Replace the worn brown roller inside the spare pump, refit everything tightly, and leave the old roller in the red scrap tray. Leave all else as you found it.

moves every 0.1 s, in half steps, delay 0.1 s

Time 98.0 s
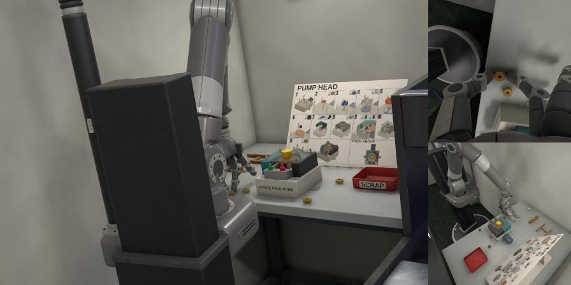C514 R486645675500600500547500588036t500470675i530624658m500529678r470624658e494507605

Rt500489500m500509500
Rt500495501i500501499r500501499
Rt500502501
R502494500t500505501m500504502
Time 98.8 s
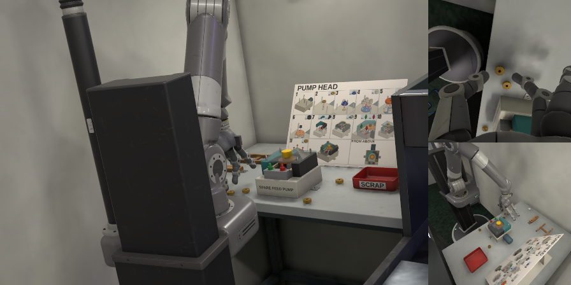C514 R487634675500600501549499587047t500466676i530625657m500535679r470625657e491503597

R552404498500508500500
R574416493498508500500
R594436494498508501500
R606456495498508501500
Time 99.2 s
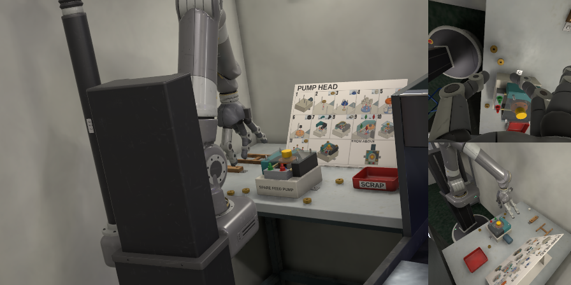C514 R502615674500600501554499584043t500466676i530625657m500532679r470625657e489499588

R609474493498508500500
R600486493500508500500
R588496494500506500500
R575500495499506498500
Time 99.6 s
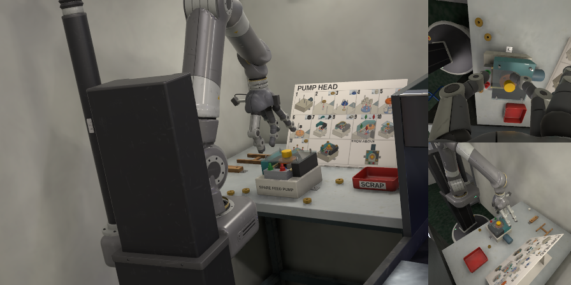C514 R525611672499600500559500581043t500466676i530625657m500532679r470625657e495500588

R561500496500506498500
R542500498
R521500497
R506500499
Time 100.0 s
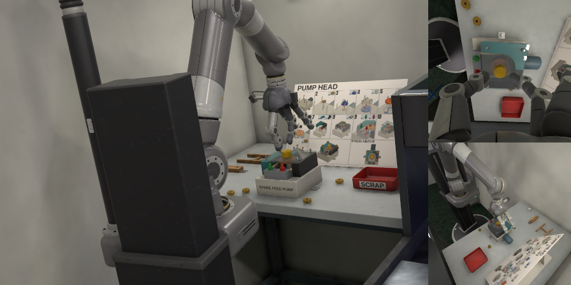C514 R535611672500600501561500579043t500466676i530625657m500532679r470625657e499502589

hold
hold
hold
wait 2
R500518500
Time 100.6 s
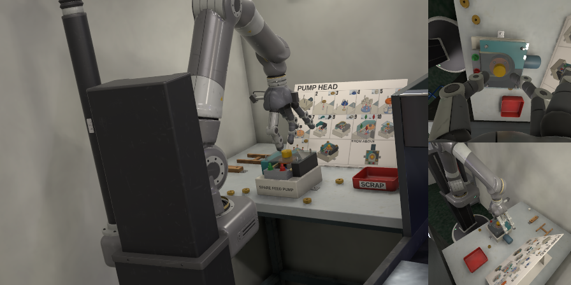C514 R535611672500600501561499579043t500466676i530625657m500532679r470625657e499502589

R498534500498500500500e519508509
R500536500
R500526500
R498512500
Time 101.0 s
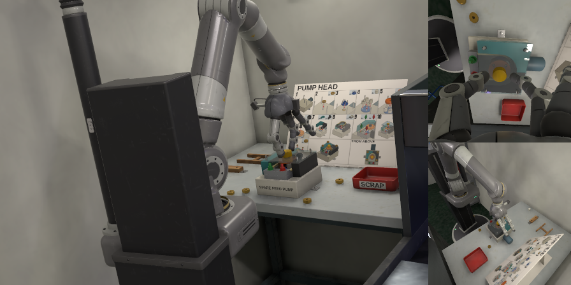C514 R535618672500600500561500579043t500466676i530625657m500532679r470625657e502503591

hold
R500500500m500499500
hold
Rt500505500m500495500
Rm500494500
Rt500506500m500494500
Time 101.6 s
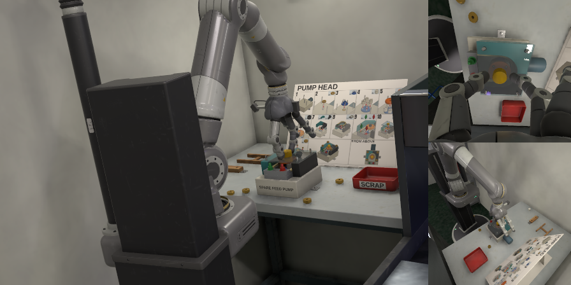C514 R534619672500600500561500579039t500468676i530625657m500530678r470625657e502503591

Rt500506500m500494500
Rt500505500m500494500
Rt500505500m500494500
Rt500504498i500499501m500493497r500499501
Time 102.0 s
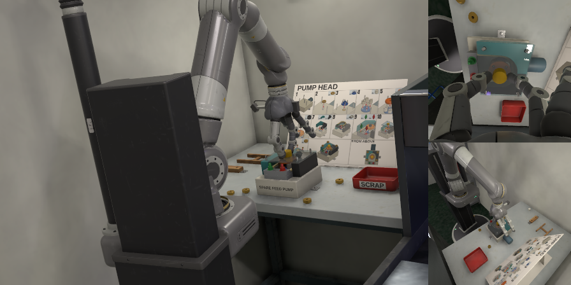C514 R534619672500600500561500579029t500473676i530625657m500525679r470625657e502503591

Rt500511496i500495504m500482493r500495504
Rt500518493i500493506m500472488r500493506
Rt500519492i500493506m500471487r500493506
R500496500t500520493i500492506m500471488r500492506
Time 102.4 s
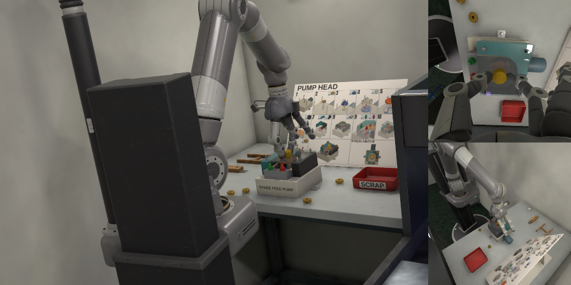C514 R534619672500600500561500579026t500474676i530619662m500523678r470619662e502503591

R500474500i500492506r500492506
R493454502t500519493i500492506r500492506
R460456519500496500500i500492505r500492505
R427472538500492500500i500492505r500492505
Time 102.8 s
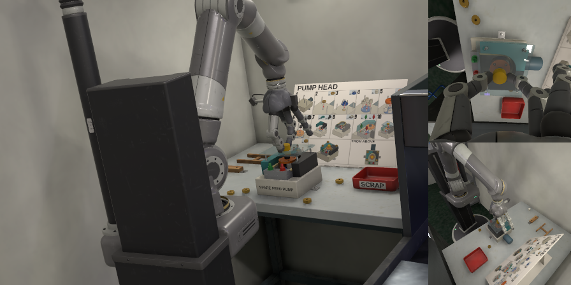C514 R531611673500600500560500580025t500474675i530610668m500523678r470610668e499502590

R406488549500490500500i500493504r500493505
R397498552500488500500i500492504r500492504
R395506551500488500500i500493504r500495503
R395514551500488500500i500494503r500500499
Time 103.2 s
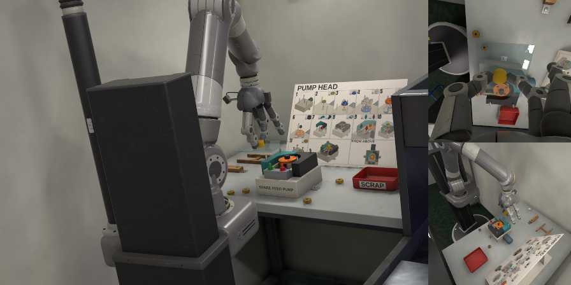C514 R509611685500600500553500585025t500474675i530601674m500523678r470600674e495503595

R398524550500488500500i500495502r500498501
R404538547501490502500
R416558542501490502500i500497501r500495502
R432572535502490500500e505534557
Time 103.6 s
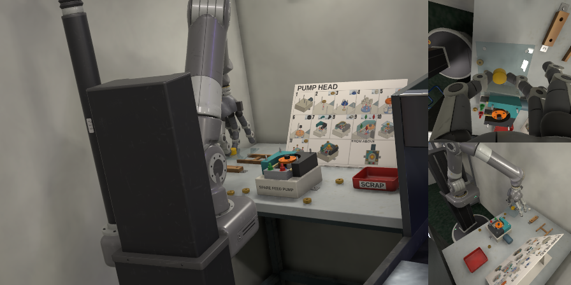C514 R487619695500600499546501589025t500474675i530596676m500523678r470599675e493507607

R453578524502490500500
R472576514502492500500r500497501
R486568505502494500500
R496558501502494500500
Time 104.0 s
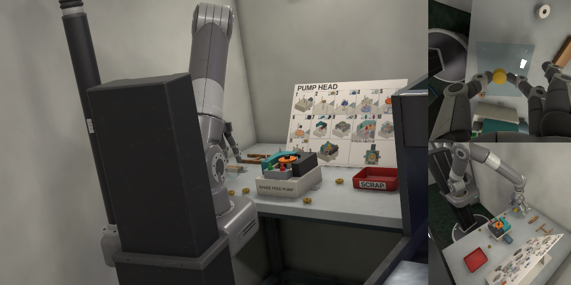C514 R479636699500600499540500592025t500474675i530595676m500523678r470595676e494515617

R500542500
R500528500
R500514498
hold
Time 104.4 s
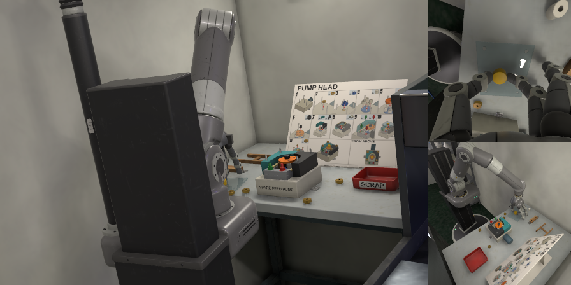C514 R479644699500600500538500592025t500474675i530595676m500523678r470594676e495517620

hold
R500500500
hold
hold
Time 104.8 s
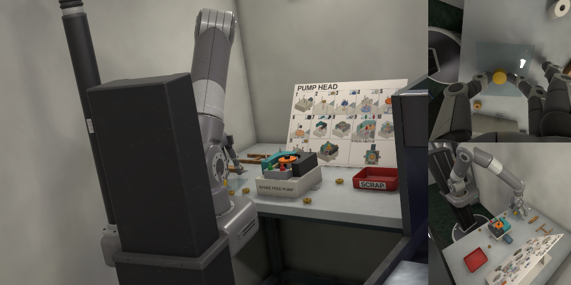C514 R479644699500600500539500592025t500474675i530595676m500523678r470594676e495517620

hold
Rt500510497m500485495
Rt500499500m500499500
Rt500498500m500501500
Rt500497500m500502500
Rt500497500m500503500
Rt500494500i500508496m500507500r500509496
Ri500517491r500517491
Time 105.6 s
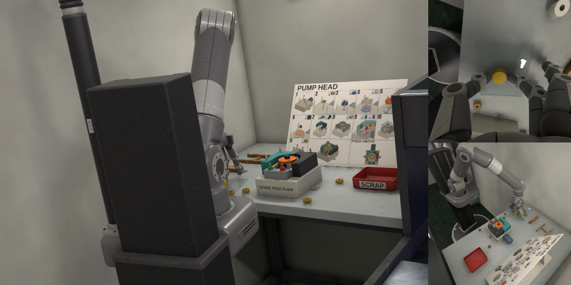C514 R479644699500600500539500592032t500471676i530595676m500527678r470595676e495517620

Ri500517491m500504500r500517491
Ri500516490r500516490
Ri500514489r500515489
R500490500i500511491r500512491
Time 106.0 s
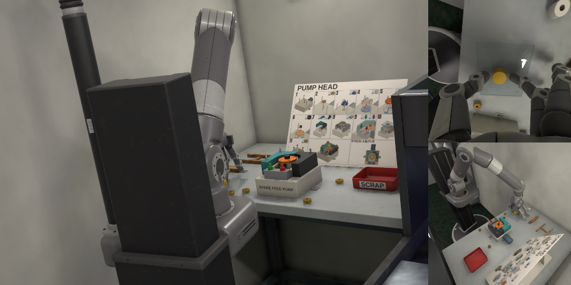C514 R479644699500600500539500592042t500466676i530614666m500531678r470614666e495517620

R500472500i500508493r500508493
R509462496500508500500
R527464490500524500500r500502498
R541474485498534500500i500501499r500504496
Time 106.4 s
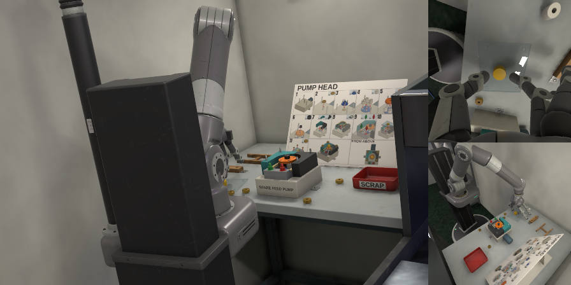C514 R481637698500600500543499590042t500466676i530624658m500531678r470621660e494514616

R543488484498532500500
R532498487500522500500
R516500494500510500500r500505496
hold
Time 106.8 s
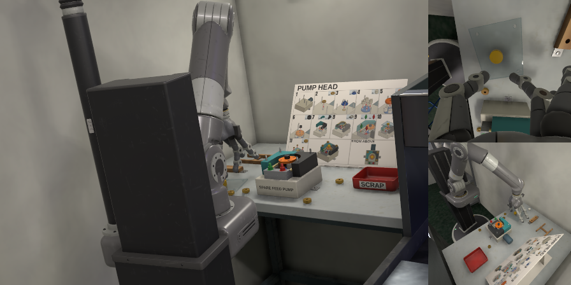C514 R489635695500600500561500579042t500466676i530624657m500531678r470622660e495512613

R498500501500500500500r500503497
hold
R500500500t500497501m500503500
Rt500483505m500517504
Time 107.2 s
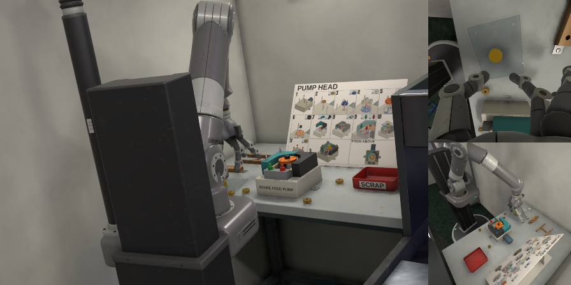C514 R488635695500600500561500579043t500466676i530624657m500532678r470625657e495512613

Rt500462505m500538504
Rt500448500m500551500
Rm500544496
hold
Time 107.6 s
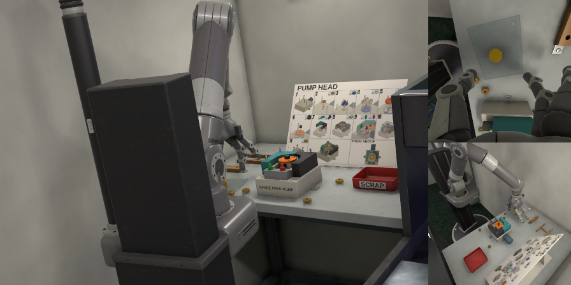C514 R489635695500600500561500579134t500422680i530624657m500580681r470625657e495512613

Rt500486496
hold
Rt500495498
R502488500t500505499m500492500
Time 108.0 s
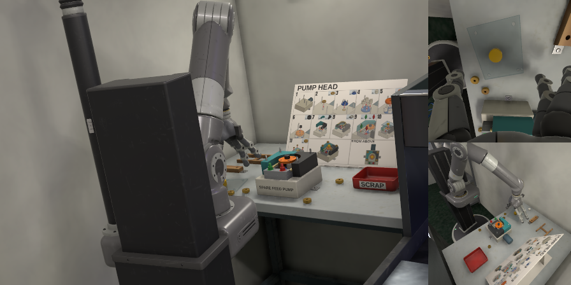C514 R489635695500600500561500579152t500409677i530624657m500590678r470625657e495512613

R504468499t500510499m500488500
R514446493t500510499
R532430487t500508499m500495499
R557432479t500503501i500498502m500494501r500498502e509478455
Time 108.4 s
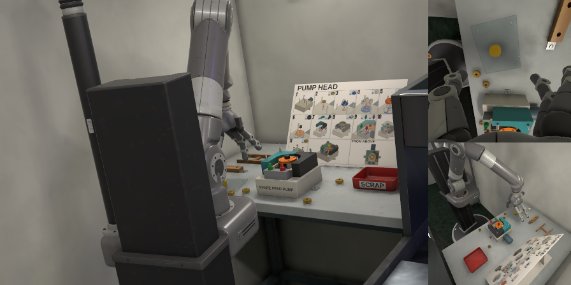C514 R492624694500600500561500579135t500420676i530624657m500578679r470625657e494508607

R579448470t500498500i500501500m500498500r500500501e517482457
R588468466t500501500m500497500
R586486465t500503499m500499499
R579496470t500502500m500499500
